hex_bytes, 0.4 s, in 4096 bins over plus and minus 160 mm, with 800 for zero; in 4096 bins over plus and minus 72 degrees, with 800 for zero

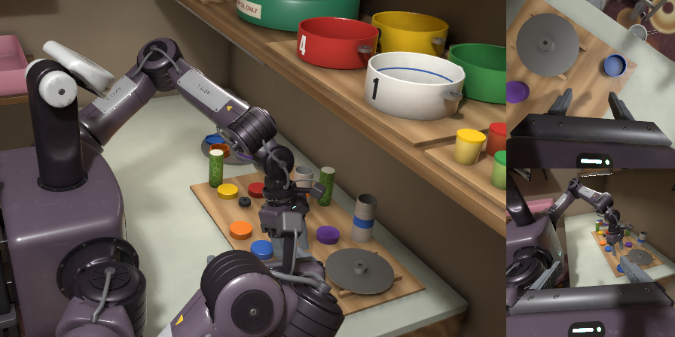R 31 501 620, -21 36 91, 98 0 22, 110. L 124 745 952, 26 95 -19, -58 0 -81, 69. Base. Camera 827, 3 50 87, 100 -5 0

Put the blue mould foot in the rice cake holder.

7FD7FF7F8800800800000A9EA3FA2477B79C9A65F8800800800
